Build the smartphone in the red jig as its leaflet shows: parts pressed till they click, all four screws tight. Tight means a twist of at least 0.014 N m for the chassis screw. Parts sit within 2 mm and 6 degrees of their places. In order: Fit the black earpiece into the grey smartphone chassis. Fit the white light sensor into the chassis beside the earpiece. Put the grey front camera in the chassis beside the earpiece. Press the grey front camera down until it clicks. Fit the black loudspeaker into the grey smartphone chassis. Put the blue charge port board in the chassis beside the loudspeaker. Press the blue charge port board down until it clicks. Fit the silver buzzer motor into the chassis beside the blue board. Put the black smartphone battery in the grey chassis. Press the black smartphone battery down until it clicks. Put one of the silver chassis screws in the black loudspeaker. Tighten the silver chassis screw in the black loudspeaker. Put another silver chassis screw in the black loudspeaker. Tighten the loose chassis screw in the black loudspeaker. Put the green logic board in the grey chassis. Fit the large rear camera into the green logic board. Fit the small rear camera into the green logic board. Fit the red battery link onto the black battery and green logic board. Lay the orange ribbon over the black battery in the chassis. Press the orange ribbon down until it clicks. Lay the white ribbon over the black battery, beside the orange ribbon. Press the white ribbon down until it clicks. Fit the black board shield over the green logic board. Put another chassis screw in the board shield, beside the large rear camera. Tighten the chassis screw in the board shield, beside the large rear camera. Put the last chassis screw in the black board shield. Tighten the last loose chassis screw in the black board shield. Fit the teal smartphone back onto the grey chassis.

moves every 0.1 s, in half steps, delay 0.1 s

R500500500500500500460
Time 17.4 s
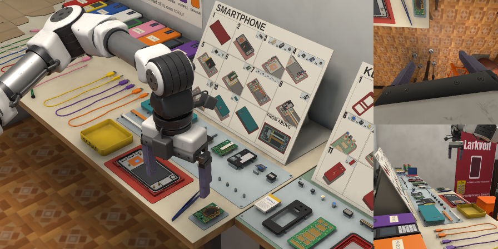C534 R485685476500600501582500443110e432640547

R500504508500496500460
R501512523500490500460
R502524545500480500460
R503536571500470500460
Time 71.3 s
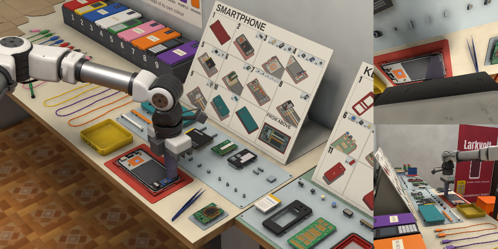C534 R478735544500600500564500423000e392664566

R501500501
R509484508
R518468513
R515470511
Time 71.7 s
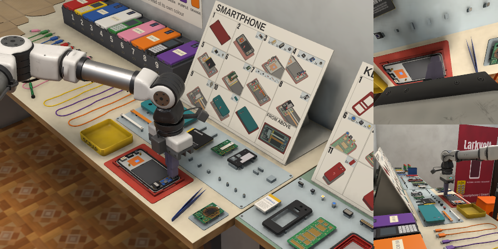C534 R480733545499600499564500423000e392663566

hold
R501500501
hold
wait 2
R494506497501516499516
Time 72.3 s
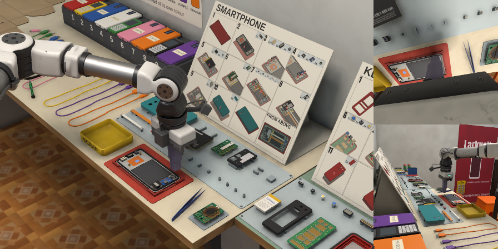C534 R481731546499600499564500423000e394661566

R488510495501530499500
R483514492501538499500
R484514494503538500500
R490510496503526500500
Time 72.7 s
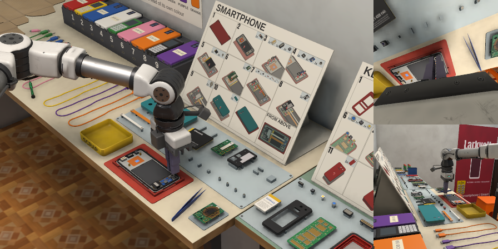C534 R479732545500600500551500414012e392662566

hold
hold
hold
hold
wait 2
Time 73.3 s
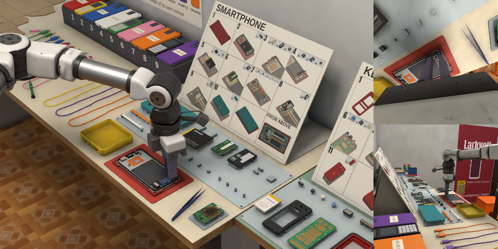C534 R478734545501600501540501409016e391662566

R500506500499500499500
R500512500497500500500
R500512500497500500500
R501508499
hold
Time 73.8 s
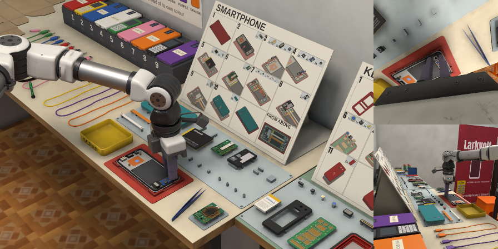C534 R478735545501600500540500408016e391663566

hold
R499502499500500500484
R499502499501500501500
hold
hold
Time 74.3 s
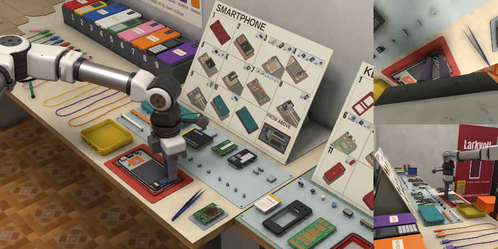C534 R478735545501600501540500409014e391663566

hold
hold
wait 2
R500496503500494500500
R500490503499484501500
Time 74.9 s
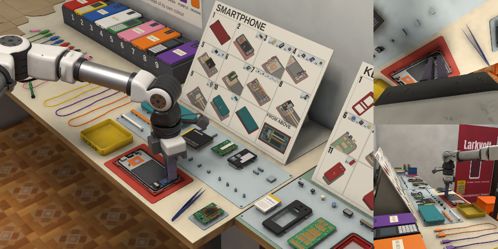C534 R478735544501600500540500409008e391663566

R501488501499464501500e500502500
R504490498499452501500
R504494498500464500500
R501498499500484500500
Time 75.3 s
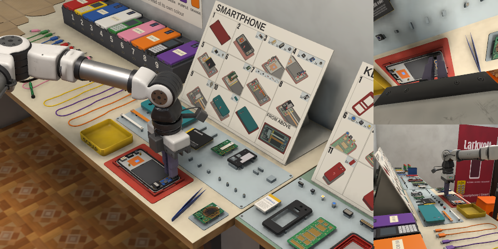C534 R478733545500600500563500422008e392663566

hold
hold
R500500500
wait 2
R500502497499502504500
R498504496497502506500
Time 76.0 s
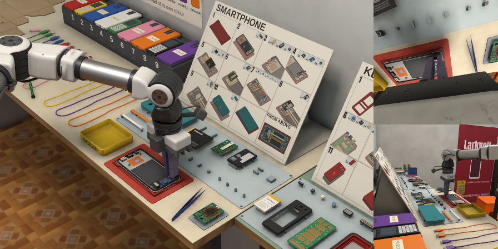C534 R478733544500600500564500423008e392663566

R498508496
R499510499
R500512500
R500510500
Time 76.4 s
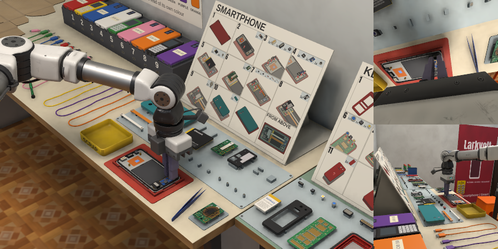C534 R478735544497600498564501423008e393664566

hold
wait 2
R500504500499500501510
R500504500499500501506
hold
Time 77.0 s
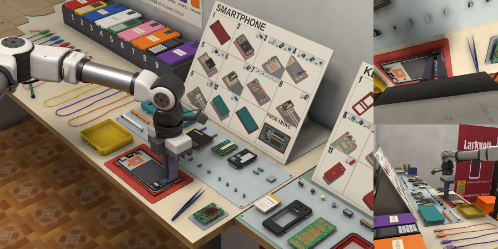C534 R478735544497600498564500423008e393664566

R503504497
hold
hold
hold
hold
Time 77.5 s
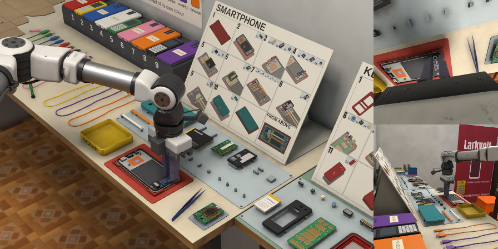C534 R478735544497600498564500423014e393664566

R500500500
R500492500
R500488500
hold
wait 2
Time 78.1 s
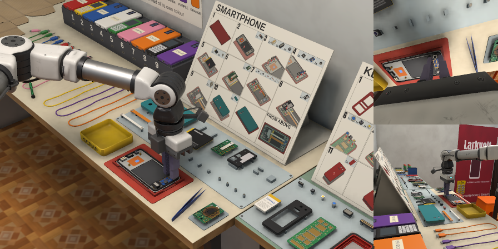C534 R478734544497600498564500423014e393663566

R500500500501500499486
R501502499503500497500
R501502501504500496500
R501504501504500496500
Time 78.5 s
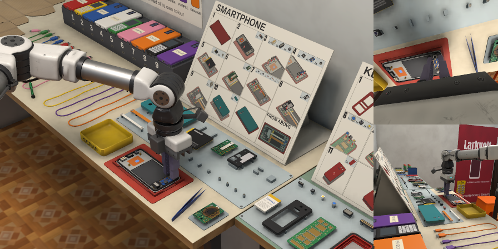C534 R478734544498600499564500423014e392663566

R500508500
R500512500
R500514500
R500516500
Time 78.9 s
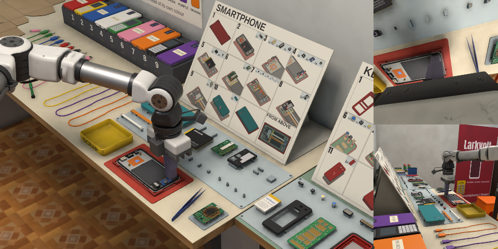C534 R478735544500600501564500423000e392664566

R500516500
hold
hold
R499506501
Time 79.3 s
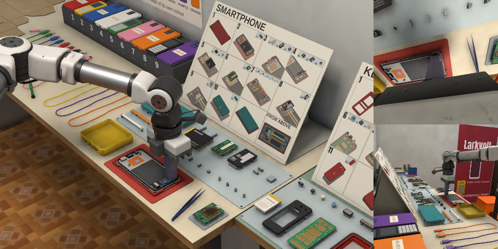C534 R478736544500600501564501423000e392664566

R500496503
R510478509
R518464516
R515470511
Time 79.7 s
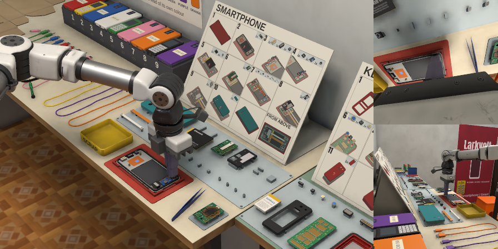C534 R480733545500600501564500423000e392663566

R506490505
hold
R500500500
hold
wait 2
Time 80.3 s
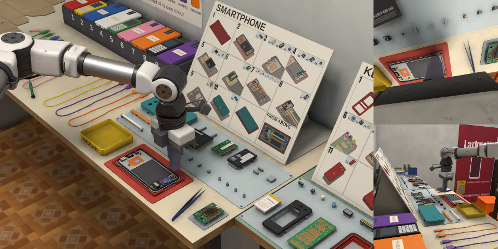C534 R481730546500600501564501423000e393661566

R505496513500500500540
R510494528500498500540
R521494557500496500540
R528498582500496500540e513510498
R535500602500494500540
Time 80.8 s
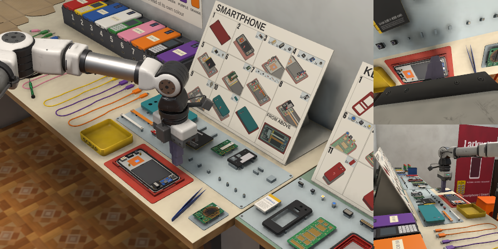C534 R483730551500600500564501424004e394661566

R536502606500494500540
R538498604500494500540
R533500595500494500531
R525502574
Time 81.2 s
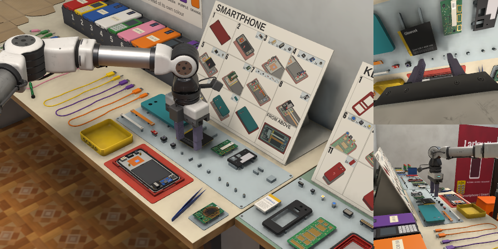C534 R490729572499600499567500426062e401663565

R516504547501498499500
R508504524
hold
hold
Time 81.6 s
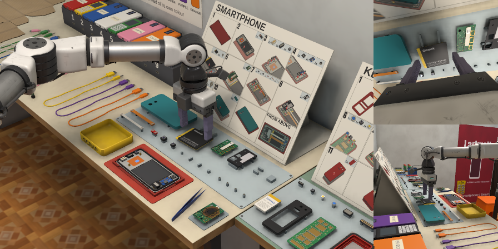C534 R494730583500600499569499427079e406664563

hold
hold
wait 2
R500506500
R500512500501498501500
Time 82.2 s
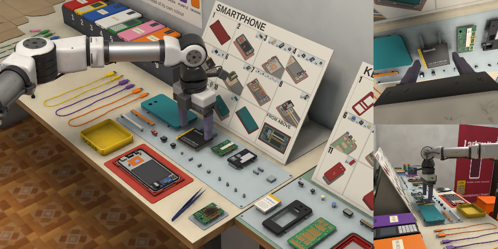C534 R494730583500600500569500428079e406664563

R503518500
R503518500
R501518501
R501516501
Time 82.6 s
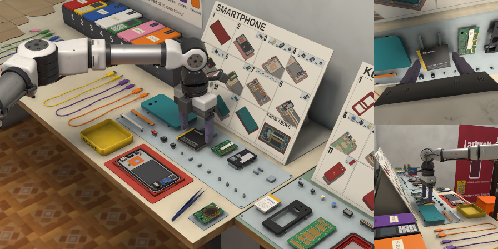C534 R494733583499600500570501428079e407665563

hold
R501504499
R500502500
hold
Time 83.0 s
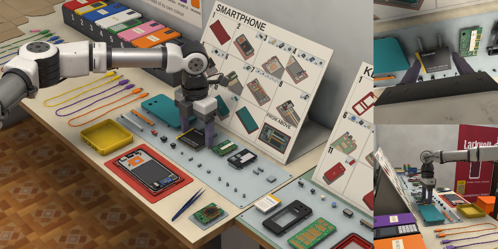C534 R494735583499600500570501428079e407666563

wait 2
R500498500500500500460
R500498500500500500460
R500500500500500500460
hold
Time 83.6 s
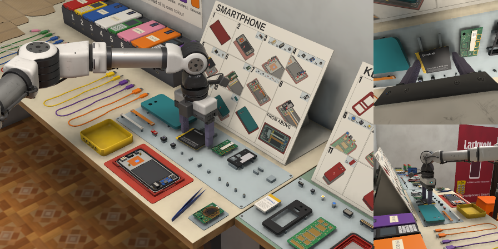C534 R494735583499600500570501428079e407666563

hold
R500500500500500500460
R500500500500500500490
R500500500500500500490
R500500500500500500490
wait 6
R500484500
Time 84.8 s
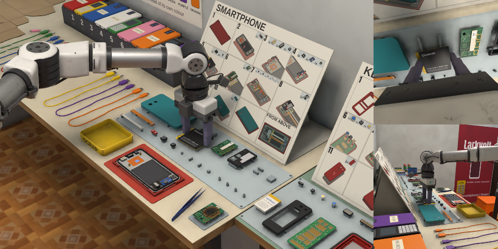C534 R494735583499600500570501428067e407666563

R497470494
R479462473
R458468448500502500500
R439482428499504501500
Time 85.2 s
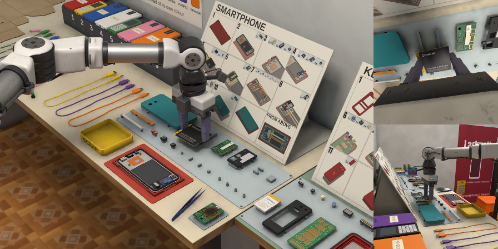C534 R490729578500600501569501428067e402662564

R429492417499506501500
R426500409499506501500
R426500409499506501500
R429504414499506501500
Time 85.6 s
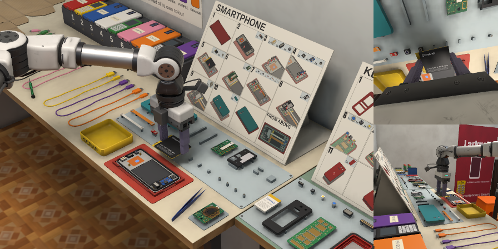C534 R478728563500600501567501425067e390660566

R437510424e450506501
R458522448499502501500
R482528475
R494520495
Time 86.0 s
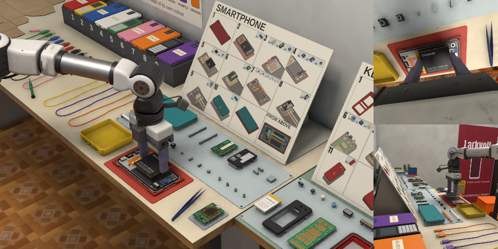C534 R467731550499600501565501424067e380661567

hold
R500502500
hold
hold
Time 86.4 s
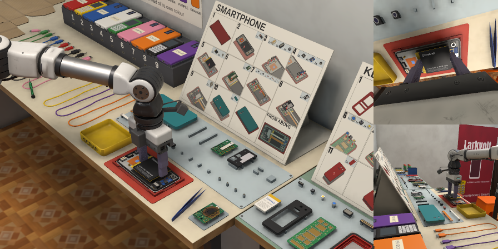C534 R467733550499600501565501424067e380662567

hold
hold
R500502500500502497500
R500508500501502496500
R499514501503502497500
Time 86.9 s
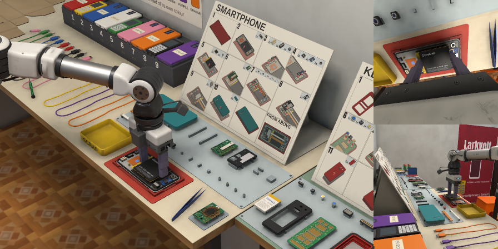C534 R467734550500600501564500423067e379663567

R500516500
R501518499
R500516500
R500516500
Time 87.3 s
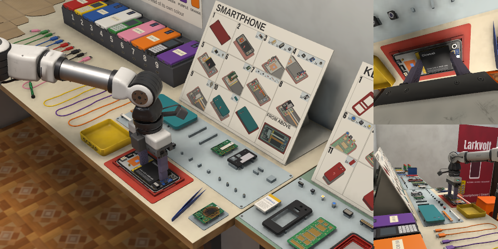C534 R467736550501600502564501423068e379664567

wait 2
R500508500500500500510
R500502500500500500505
R500500500
hold
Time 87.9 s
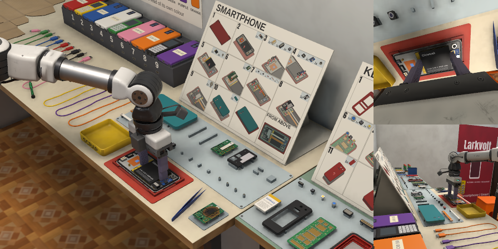C534 R467736550501600502564501423067e379663567

hold
hold
R500498500
R500492500
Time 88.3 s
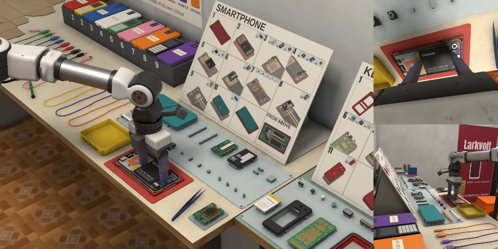C534 R467736550501600502564501423072e379663567

R500480500
R500474500
R500480500
R500492500
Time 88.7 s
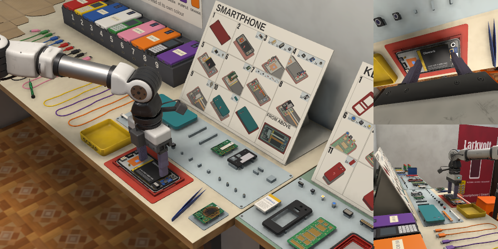C534 R467732550501600502564501423072e379662567

hold
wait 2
R505504491
R510508483497500500500
R516510474
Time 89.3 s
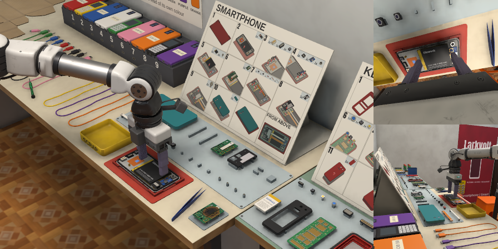C534 R467731550501600502564501423072e379661567

R517512472499500501500
R517512472499500501500
R514512475
R508512485
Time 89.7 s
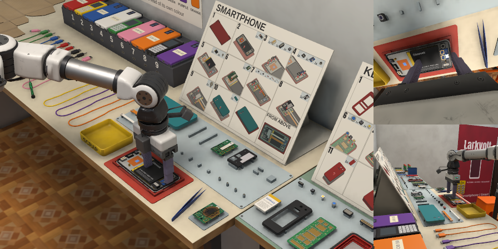C534 R471734544500600501564500423072e384663567

R503514494
R500516500
R500522500
R500522500
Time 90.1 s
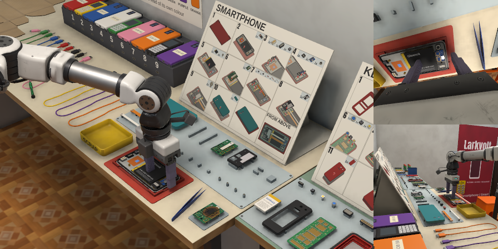C534 R472735543500600501564501423073e386663566

hold
hold
R500508500
R500496500
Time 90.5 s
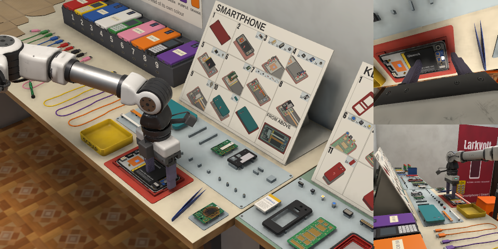C534 R472736543499600502564502423073e387663566

R500482500
R500470500
R500474500
hold
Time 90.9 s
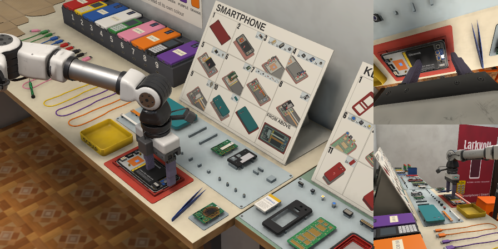C534 R472732543500600500564500423072e386662566

hold
hold
hold
R506494500500490500460
R516490501500478500460
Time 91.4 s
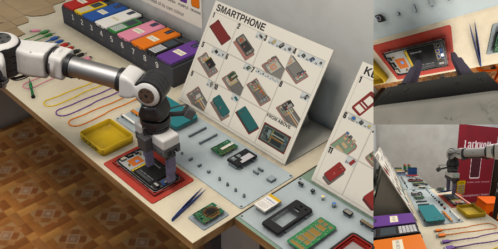C534 R472731543500600500564500423072e385661566

R534490501500452500460
R551496500500428500500e547508496
R562500500500410500460
R568500500500402500463
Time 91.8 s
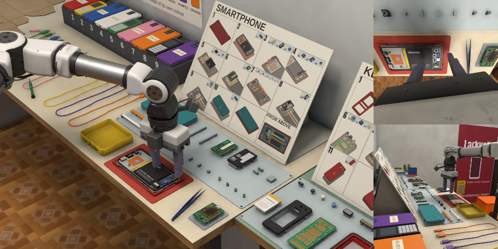C534 R478729543500600500584500446050e391661566

R569500501500398500500
R571500499500396500500
R568500500500396500500
R568500500500398500500
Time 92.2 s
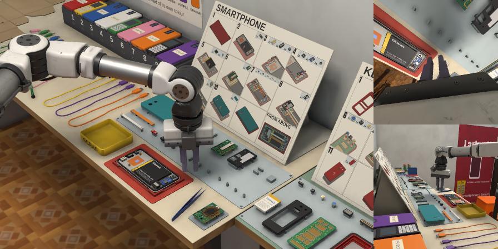C534 R491730543499600500599501512013e404662564

R564506501501404499500
R558514501501416499500
R537524501501446499500
R516528501
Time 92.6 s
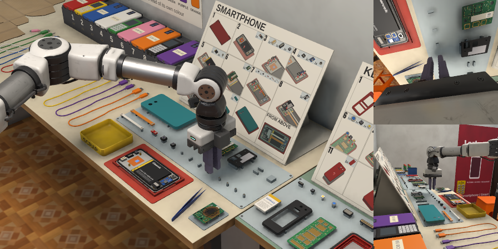C534 R504731543499600500571501570013e416663560

R503520500499496499500
hold
R499500499500500500500
hold
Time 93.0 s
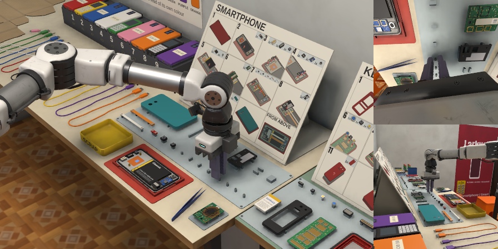C534 R506734543500600499563501577013e418665559

hold
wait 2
R497504500500498500495
R496506499500496500500
hold
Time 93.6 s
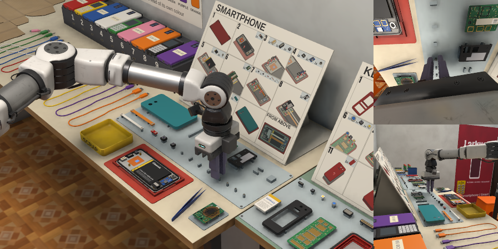C534 R506735543500600499563501577013e418665559

hold
hold
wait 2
R500506500500502500500
R500510500500506500500
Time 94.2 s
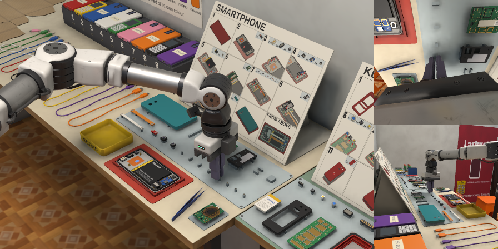C534 R506735543500600499562501578006e418665559

R500512500
R500514500
R500516500
hold
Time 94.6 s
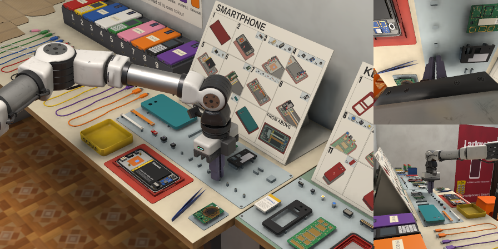C534 R506736543500600500564500577006e418666559

hold
R500514500500500500497
hold
hold
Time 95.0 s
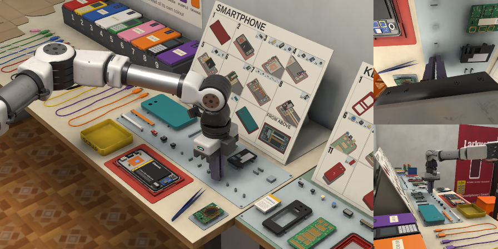C534 R506736543501600500564500577006e418666559

hold
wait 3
R499514499499500501509
hold
hold
